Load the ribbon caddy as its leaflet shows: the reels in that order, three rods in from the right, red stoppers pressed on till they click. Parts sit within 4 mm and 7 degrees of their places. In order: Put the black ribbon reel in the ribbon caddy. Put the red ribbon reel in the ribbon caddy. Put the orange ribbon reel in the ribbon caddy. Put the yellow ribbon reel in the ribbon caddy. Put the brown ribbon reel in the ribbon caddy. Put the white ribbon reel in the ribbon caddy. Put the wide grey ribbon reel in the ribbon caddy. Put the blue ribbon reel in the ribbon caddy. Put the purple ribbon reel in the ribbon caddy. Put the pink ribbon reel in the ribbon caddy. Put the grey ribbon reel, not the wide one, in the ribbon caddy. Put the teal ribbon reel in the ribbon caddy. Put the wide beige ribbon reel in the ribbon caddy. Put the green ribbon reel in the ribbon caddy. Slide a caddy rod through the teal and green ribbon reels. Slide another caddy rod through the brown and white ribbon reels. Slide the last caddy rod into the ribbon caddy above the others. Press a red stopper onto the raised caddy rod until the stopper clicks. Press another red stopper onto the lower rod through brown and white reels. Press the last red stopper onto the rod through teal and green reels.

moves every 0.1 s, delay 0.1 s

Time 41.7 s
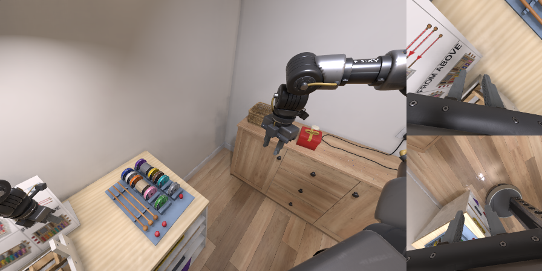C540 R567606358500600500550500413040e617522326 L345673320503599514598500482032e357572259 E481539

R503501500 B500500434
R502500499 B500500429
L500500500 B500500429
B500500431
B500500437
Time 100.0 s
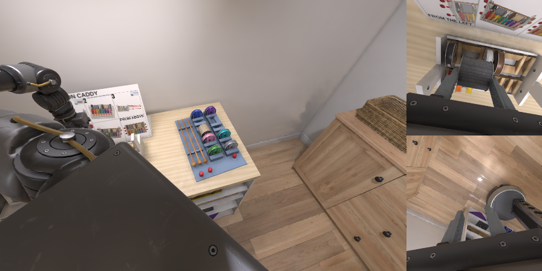C550 R644603242500600500451500413040e642519183 L366639360503600491597499526058e367542312 E540550

hold
hold
L500500500
hold
L500505499499500500500
L501513499
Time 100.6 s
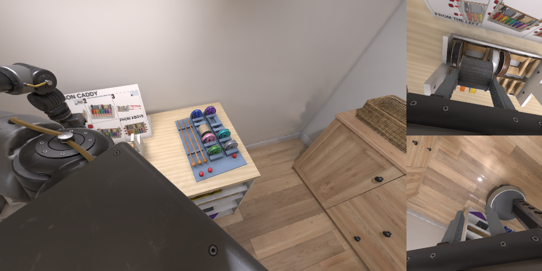C550 R644603242500600500451500413040e642519183 L364640359503599490596500527058e366542312 E540550

L501523499
L501529499
L500530500
L500527500
L500523500
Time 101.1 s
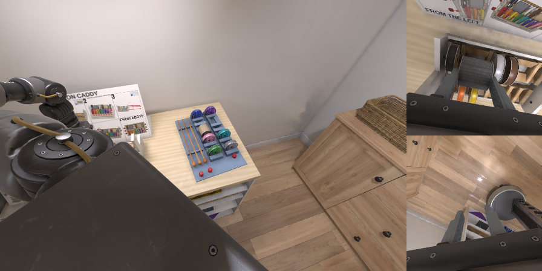C550 R644603242500600500451500413040e642519183 L365652359503599489596500527058e368546315 E540550

L500520499
L500516500
L500511500
L500506500
hold
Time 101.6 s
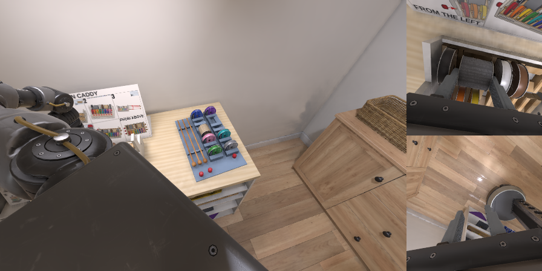C550 R644603242500600500451500413040e642519183 L365661359503599490596500527058e369550320 E540550

hold
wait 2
L500500500500500500514
L500500500500500500506
hold
hold
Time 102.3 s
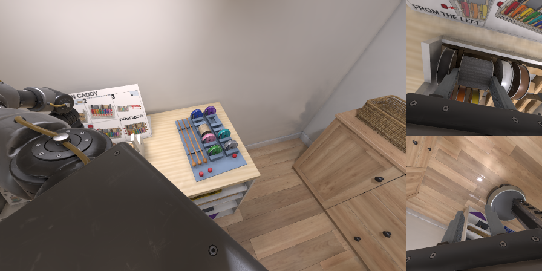C550 R644603242500600500451500413040e642519183 L364661359503599490596500527064e370550320 E540550

L500498500
L500489500e498499494
L500479500e495494489
L502474501502504499500e493491484
L505474503504508499469
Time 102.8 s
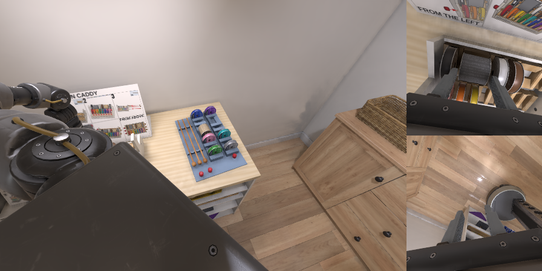C550 R644602242500600500451500413040e642519182 L365654359503600491597499525064e368548316 E540550

L515478509506513497500
L526482516507516496500
L537487523507517496500
L546492528507516496500
L551497530506515497500e507507518
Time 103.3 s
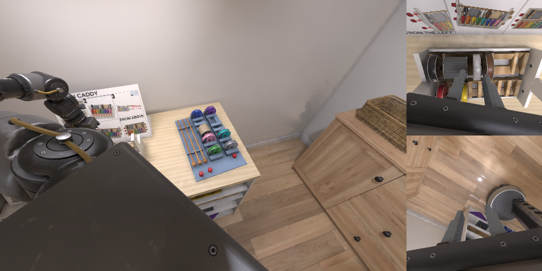C550 R644603242500600500451500413040e642519183 L379645368508600501600492499033e367545315 E540550

L551500531506513497500e509511521
L551502531506513496500
L551503530506514496500
L552503530507515496500
L551504531507516496500
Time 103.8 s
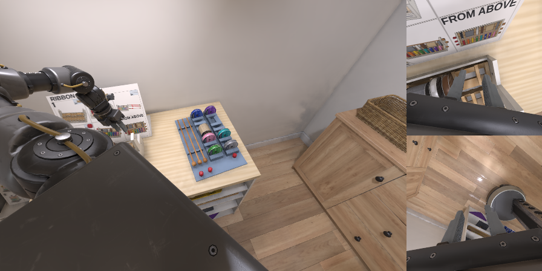C550 R644602242500600500451500413040e642519183 L405645383515599509596488473033e373549327 E540550

L552504531508516496500
L552503530508516496500
L551503530508516496500
L551503530507516496500
L551503530507515497500
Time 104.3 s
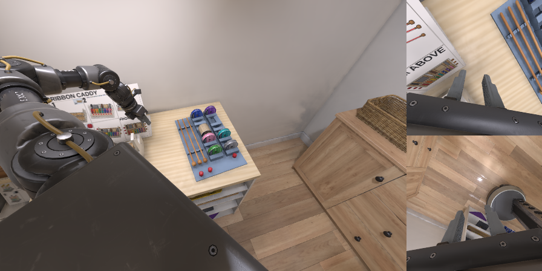C550 R644602242500600500451500413040e642519183 L428647397524596515585487449033e381553338 E540550

L552503530507515497500e527509528
L552503530508516496500e529508527
L552503530508516496500
L551503529508516496500
L551503529507516496500
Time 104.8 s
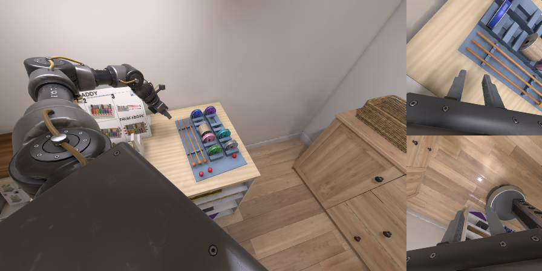C550 R644602242500600500451500413040e642519183 L458650414536591519564491424033e399560355 E540550

L550503529507515496500
L551503529507515496500
L550503528508515497500
L547502526507514497500
L536501520506511497500
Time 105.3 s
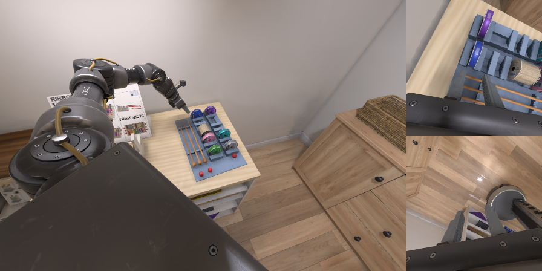C550 R644602242500600500451500413040e642519182 L480651427546587519543497410033e416565364 E540550

L525501514504507498500
L512500507502504499500
hold
hold
L500500500
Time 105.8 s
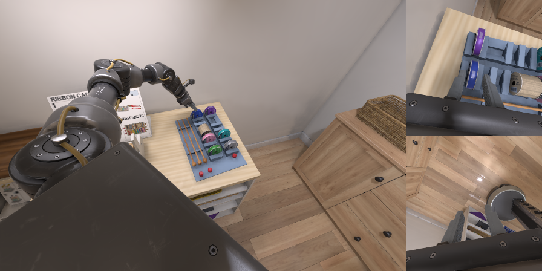C550 R644602242500600500451500413040e642519183 L489651432550585518534500406033e428567368 E540550

hold
hold
L499509500
L499518500501499500500
L500523500
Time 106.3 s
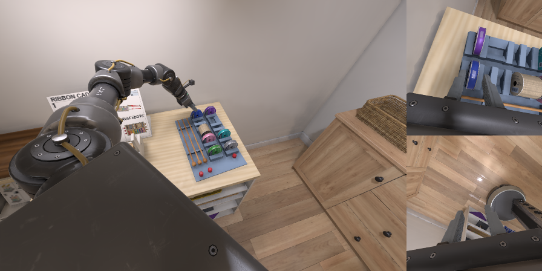C550 R644602242500600500451500413040e642519183 L489654432549585518534500406033e428568368 E540550

L500523500
L500519500
L500512500
L500506499
hold
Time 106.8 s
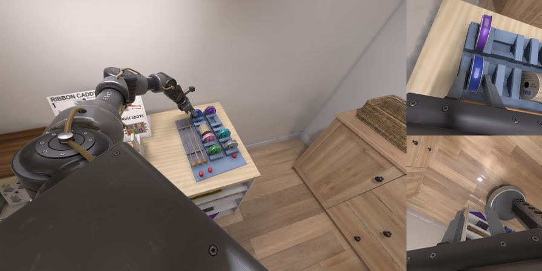C550 R644602242500600500451500413040e642519182 L489663432549585519535500406033e431574367 E540550

hold
L500499500500500500478
hold
hold
L500500500
hold
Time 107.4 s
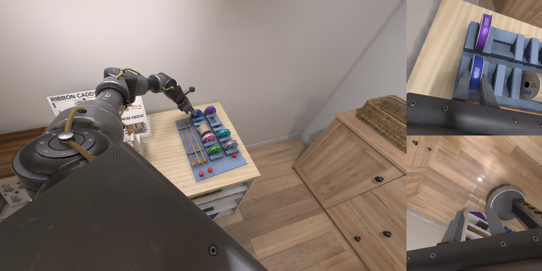C550 R644602242500600500451500413040e642519183 L489663432549585519535501406018e431574367 E540550

hold
L500498500
L500489500
L500478500
L499470499499498500500
L496467497498494501500e485478499
L488466490496489501500e474475494
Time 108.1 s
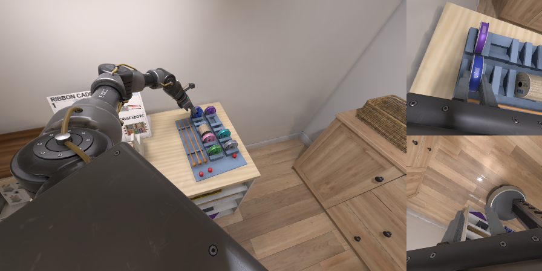C550 R644602242500600500451500413040e642519182 L489656432549585519536500407018e428570367 E540550

L479466480495484502500e462478488
L469469470495483502500e453480482
L463472464495484502500e452483479
L460477461496487502500
L459480459496488502500
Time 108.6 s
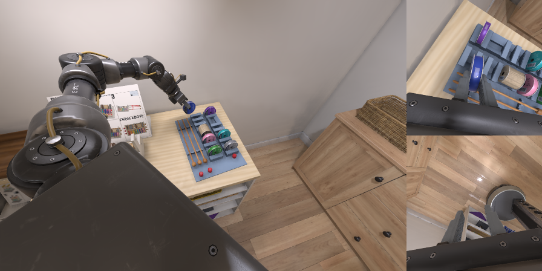C550 R644603242500600500451500413040e642519183 L476638419540588525560495420018e404558358 E540550

L459483459496488502500
L459484459495486502500
L458484458495485502500
L458484458495485502500
L457484457495485502500
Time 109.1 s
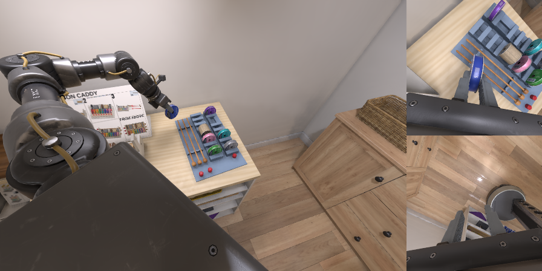C550 R644602242500600500451500413040e642519183 L455629399531591528578493437018e384553341 E540550

L457484458495485502500
L457485458495485503500
L458485458494485503500e474496461
L458484457494485502500e476490457
L458484457495485502500e480477455
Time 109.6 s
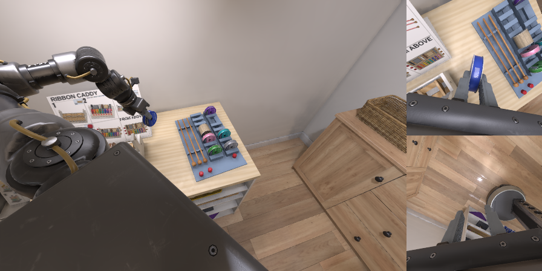C550 R644602242500600500451500413040e642519183 L436622380521594528590492458018e372551325 E540550

L456486456495484503500e483463452
L457488457495484503500e488459452
L458494458494483503500e491466454
L461504460494482502500
L466517466494480502500
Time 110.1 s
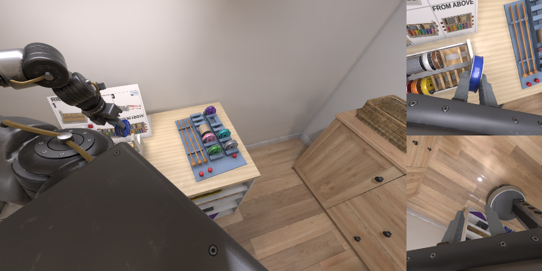C550 R644603242500600500451500413040e642519183 L412616356508597524599494488018e363534297 E540550

L471528472494480503500
L479538479494481503500
L485544485495482503500e499515511
L492539492496487502500
L497528497497491502500
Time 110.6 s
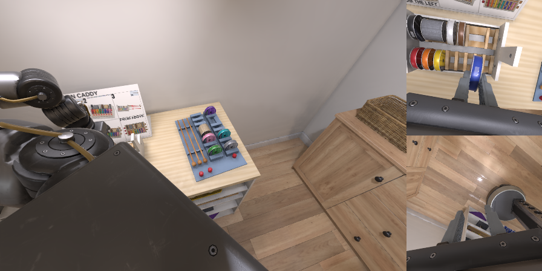C550 R644602242500600500451500413040e642519183 L401631345499599516598498520018e363536295 E540550

L499515499499495501504
hold
L500500499
hold
hold
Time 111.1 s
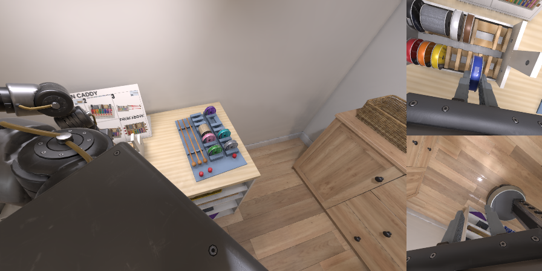C550 R644603242500600500451500413040e642519183 L400639344496599514596500528018e363539300 E540550

hold
hold
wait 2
L500499500
hold
hold
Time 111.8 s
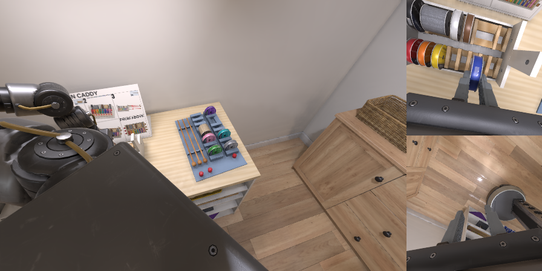C550 R644603242500600500451500413040e642519183 L400639344496599514596500528018e363539300 E540550

hold
L500509501
L500519501500501500500
L500527501
L500530501e501515510
L500528500e501516509
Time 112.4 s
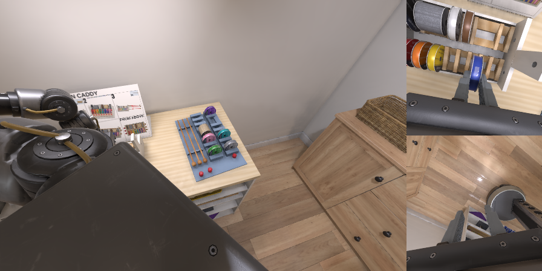C550 R644603242500600500451500413040e642519183 L400647344496599513596500527018e364544304 E540550

L500524500
L500521499
L499518499
L500513500
L500509500
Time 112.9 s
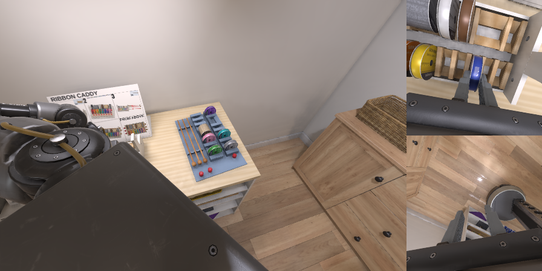C550 R644602242500600500451500413040e642519183 L400658344496599514596500527018e364548307 E540550

hold
hold
hold
L500501501
hold
L500501501500500500514
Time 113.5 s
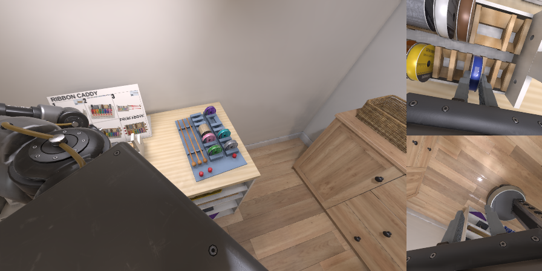C550 R644603242500600500451500413040e642519183 L400660344496599514596500527018e365549308 E540550

L500501501500500500506
hold
hold
hold
hold
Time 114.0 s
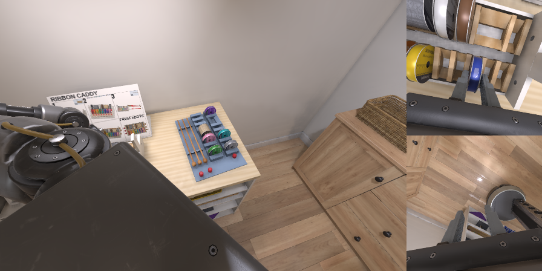C550 R644602242500600500451500413040e642519183 L400660344496599513596500527024e365549308 E540550

L500494500
L500484500
L500472500500502500500
L501463500501505499500e495486479
L506456504503510498509e495485476
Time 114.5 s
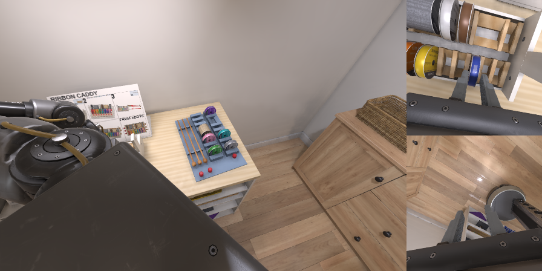C550 R644603242500600500451500413040e642519182 L400650344497599514597500524024e364545303 E540550

L511451509504515498500e496483478
L518454516505518498500e499486489
L526463523505519497500
L534474531505519497500
L540485536505519497500
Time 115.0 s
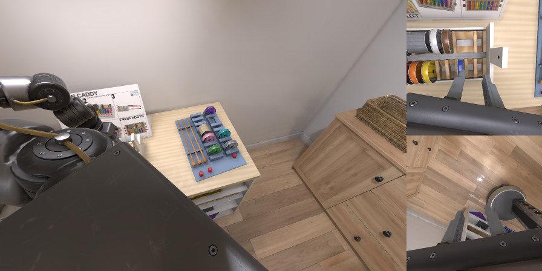C550 R644603242500600500451500413040e642519183 L408631352505598522600495498033e363539299 E540550

L544495539505517498500
L544503539504516498500e515517547
L545508539504515498500e518519547
L545510539504514498500e520519545
L544512537504513498500
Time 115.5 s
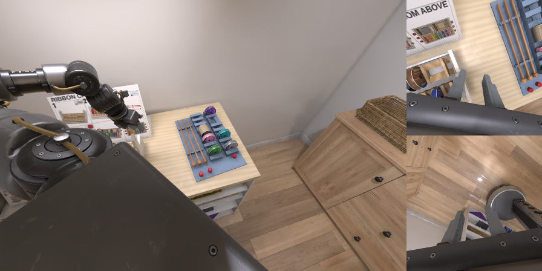C550 R644603242500600500451500413040e642519183 L431631371516595525595492469033e370545319 E540550

L544511538504514498500
L544511538504514498500
L544511538505514497500
L543511537505514497500
L543511537504514498500
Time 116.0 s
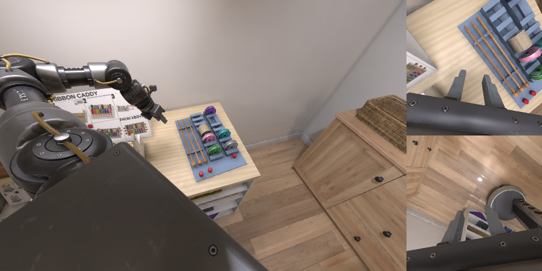C550 R644603242500600500451500413040e642519183 L455637392527592527582492444033e386554344 E540550

L543511537504513498500
L544511538504513498500
L544511538505513498500
L544511538505514498500
L543511537505514498500e542512524
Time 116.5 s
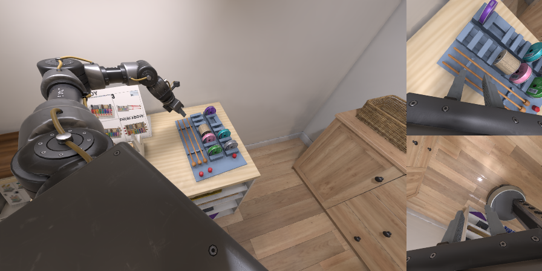C550 R644603242500600500451500413040e642519183 L475642409535590525568494427033e401561356 E540550

L543511537504514498500e545509522
L543510537504513498500
L543511537505513498500
L542511537505513498500
L541511536504513498500
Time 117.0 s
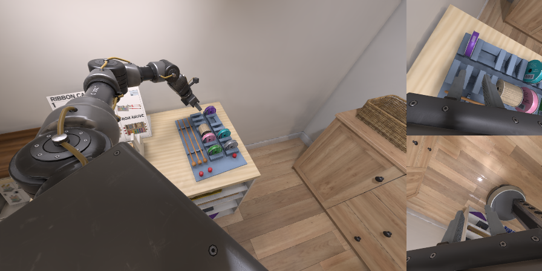C550 R644602242500600500451500413040e642519183 L499648430545587521546497411033e431568369 E540550

L535509531503511498500
L526507523503508499500
L515503514503505499500
hold
hold
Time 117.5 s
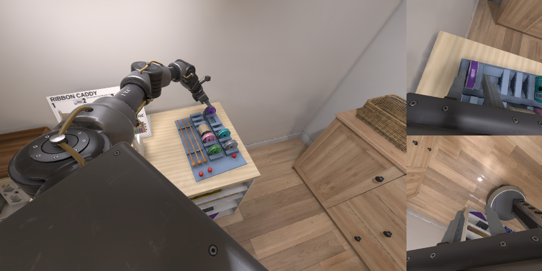C550 R644602242500600500451500413040e641519182 L511651440550585518534500406033e453571371 E540550

L498500501
hold
hold
L501509500
L500517499
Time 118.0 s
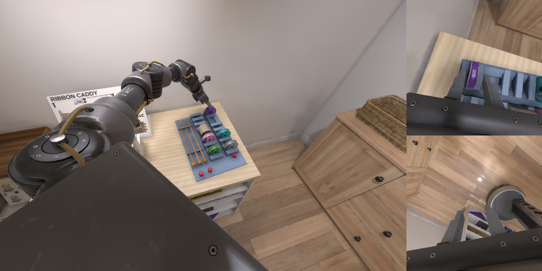C550 R644602242500600500451500413040e642519182 L511651440550585519534500406033e454571371 E540550

L500523499
L499523500
L499519500
L500512500
L501505500
